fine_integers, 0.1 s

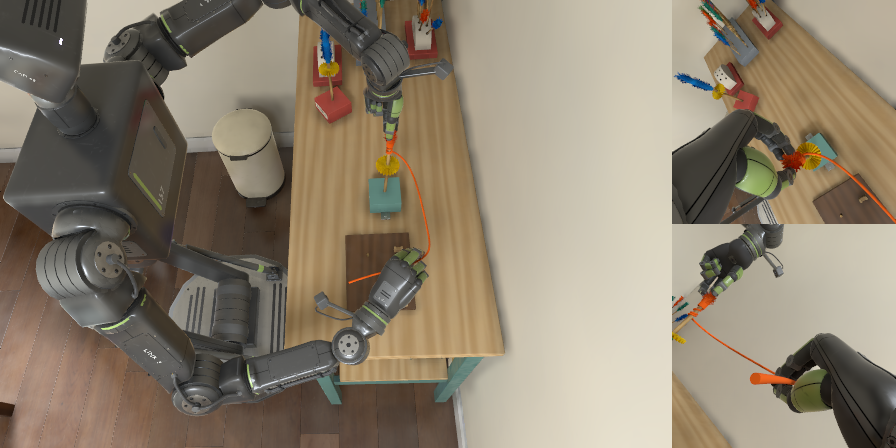R 570 -119 191, 59 67 -44, 29 33 90, 0, tips 15 43 124, 23 49 125, 6 48 125, -10 43 56, -22 42 51. L 538 132 281, -2 -34 -94, -6 -94 34, 13, tips 12 -33 123, 23 -60 124, 6 -62 125, -10 -43 56, -22 -42 51. Base. Camera 471 -516 1056, -6 48 -87, 100 -2 -8
57006,-11871,19132,8441,22372,13905,0,1484,4314,12355,2292,4942,12511,578,4828,12496,-980,4273,5628,-2216,4175,5092,53841,13164,28094,27956,-927,-152,1294,1211,-3285,12347,2303,-5984,12440,613,-6173,12493,-1001,-4295,5584,-2185,-4192,5100,0,0,0

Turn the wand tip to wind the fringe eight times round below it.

56952,-11624,19115,8440,22381,13902,0,1699,5788,11738,2087,4152,12182,522,4089,12101,-987,4279,5659,-2189,4176,5081,53817,12894,27893,27524,5175,776,0,1911,-4885,11847,2235,-5649,12341,596,-5363,12178,-1013,-4322,5562,-2147,-4192,5101,-1,-25,-1
